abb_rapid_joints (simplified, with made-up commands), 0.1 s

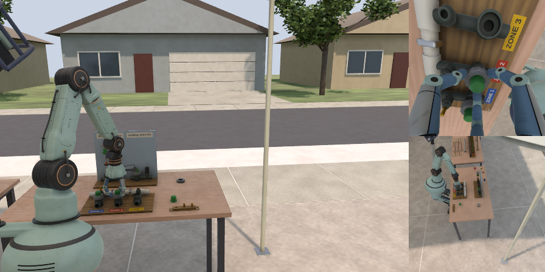R joints 31 9 138 14 24 154, 246 -165 68, 0 0 -100, -95 31 0, 42, tips 0 -29 147, 26 14 146, -24 15 146. Torso joints 160. Base. Camera -1206 -464 685, 97 -8 -23, -9 -100 -1
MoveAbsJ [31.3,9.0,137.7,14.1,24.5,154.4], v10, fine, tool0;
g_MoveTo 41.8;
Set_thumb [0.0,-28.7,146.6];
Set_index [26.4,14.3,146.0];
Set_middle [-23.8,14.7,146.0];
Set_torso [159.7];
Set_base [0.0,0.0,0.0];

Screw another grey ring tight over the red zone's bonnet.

MoveAbsJ [31.3,8.9,137.8,14.1,24.5,166.0], v10, fine, tool0;
g_MoveTo 27.2;
Set_thumb [0.0,-13.6,140.9];
Set_index [8.8,3.0,138.8];
Set_middle [-7.4,3.0,137.5];
Set_base [-0.1,0.0,0.0];
